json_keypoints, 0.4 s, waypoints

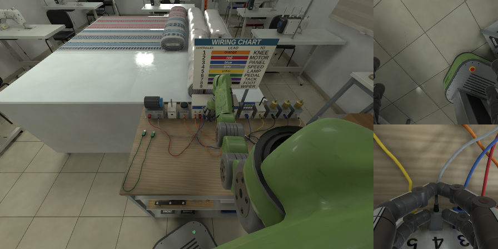R 560 -479 50, 1 12 -99, 45 89 12, 0, tips 19 -4 146, 18 6 147, -18 14 146, -18 -14 146. L 299 499 26, 0 0 -100, 38 -93 0, 126, tips 18 74 147, 18 -74 147, -18 -74 147, -18 74 147. Base. Head -30 50. Camera 101 -39 721, 56 -32 -76, -50 -87 0
{"right": {"points": [558.1, -493.4, 169.4, 555.3, -487.5, 49.2, 564.3, -469.8, 51.5], "thumb": [18.9, -3.6, 146.0], "index": [18.4, 6.5, 147.1], "middle": [-18.4, 14.3, 146.3], "ring": [-18.4, -13.6, 146.1]}, "left": {"points": [299.8, 498.5, 146.1, 327.0, 431.2, 25.9, 271.7, 566.4, 26.4], "thumb": [18.4, 74.0, 146.6], "index": [18.4, -74.1, 146.5], "middle": [-18.4, -74.1, 146.5], "ring": [-18.4, 74.1, 146.5]}, "base": [0.0, 0.0, 0.000], "head": [-0.524, 0.868]}

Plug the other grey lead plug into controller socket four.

{"right": {"points": [557.3, -492.9, 167.9, 550.3, -494.4, 46.7, 566.9, -461.4, 51.1], "thumb": [18.9, -15.6, 146.1], "index": [18.4, 17.0, 146.4], "middle": [-18.4, 16.3, 146.3], "ring": [-18.4, -16.6, 146.1]}, "left": {"points": [299.8, 498.5, 146.0, 327.1, 431.1, 25.8, 271.8, 566.3, 26.3]}, "base": [-0.1, 0.0, 0.000]}
